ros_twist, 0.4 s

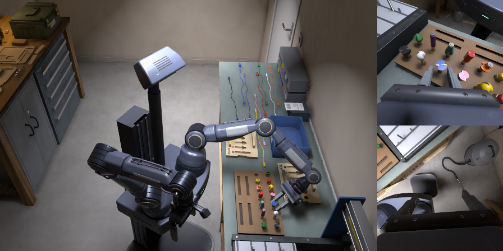R 312 -318 357, 0 0 -100, 0 -100 0, 110. L 523 166 52, -47 -58 -66, -78 63 1, 36. Base. Camera 686 -892 1426, -39 64 -66, 85 52 0

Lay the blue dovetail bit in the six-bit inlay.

right_twist: {linear: {x: 0.000, y: 0.000, z: 0.000}, angular: {x: 0.00, y: 0.00, z: 0.00}}
right_gripper: {position: 0.110}
left_twist: {linear: {x: 0.001, y: 0.001, z: -0.020}, angular: {x: 0.00, y: 0.00, z: -0.01}}
left_gripper: {position: 0.009}
cmd_vel: {linear: {x: 0.000, y: 0.000}, angular: {z: 0.000}}
